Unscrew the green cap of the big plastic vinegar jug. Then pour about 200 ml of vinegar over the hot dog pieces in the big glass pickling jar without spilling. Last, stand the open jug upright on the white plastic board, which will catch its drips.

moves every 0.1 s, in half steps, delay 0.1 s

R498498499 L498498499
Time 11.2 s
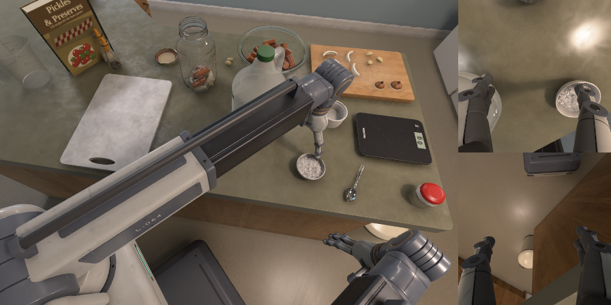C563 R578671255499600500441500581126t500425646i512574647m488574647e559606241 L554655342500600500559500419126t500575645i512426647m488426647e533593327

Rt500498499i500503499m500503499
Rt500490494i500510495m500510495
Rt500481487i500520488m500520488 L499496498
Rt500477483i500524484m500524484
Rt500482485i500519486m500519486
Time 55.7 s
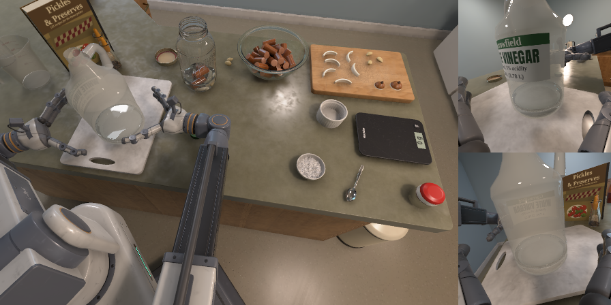C563 R431640351402500522521516596126t500398625i512601629m488600630e489632314 L390641347590500544544515411126t500601626i512399629m488399629e354631305

hold
hold
hold
hold
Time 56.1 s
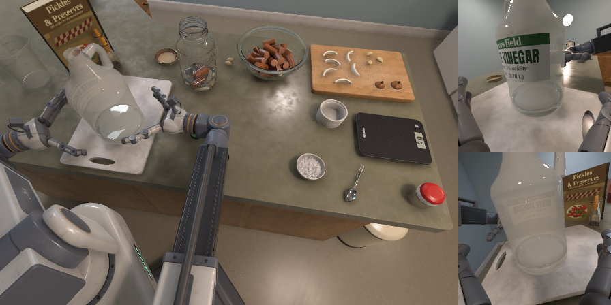C563 R431640351402500522521516596126t500398625i512601629m488600630e489632314 L390641347590500544544515411126t500601626i512399629m488399629e354631305

hold
hold
hold
hold
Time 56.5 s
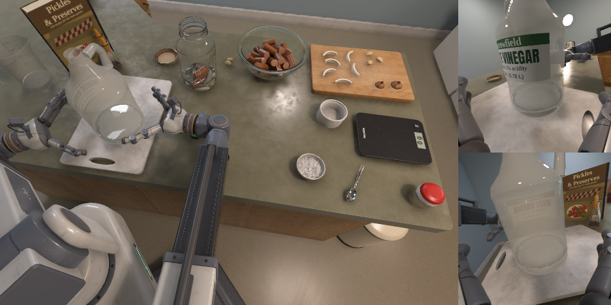C563 R431640351402500522521516596126t500398625i512601629m488600630e489632314 L390641347590500544544515411126t500601626i512399629m488399629e354631305

done
